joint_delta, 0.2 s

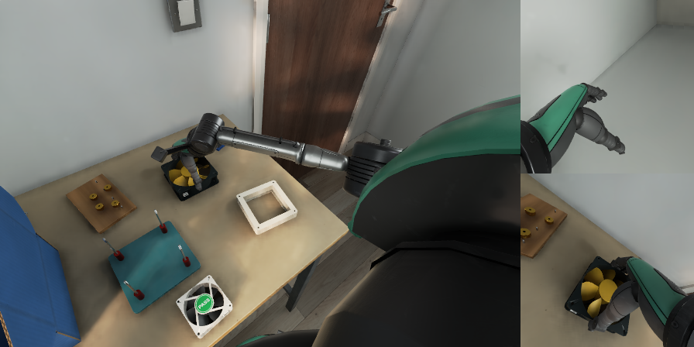R joints 39 40 -49 88 32 -56 41, 571 -204 32, -1 8 -100, 100 -1 -1, 96, tips 16 -17 120, 21 111 121, 3 111 123, -13 111 119, -28 104 102. L joints 71 17 20 127 -6 -87 68, 406 436 742, 99 -7 15, -3 -96 -27, 96, tips 15 12 123, 21 -106 124, 4 -106 125, -13 -107 122, -28 -104 102. Torso joints 313. Base. Head -39 46. Camera 88 -51 566, 50 -44 -75, -63 -78 4

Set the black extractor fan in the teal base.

R510515511540510465506500t499531505i499481505m500488501r501493502l500500500 L501501501501501499499500 B500500500
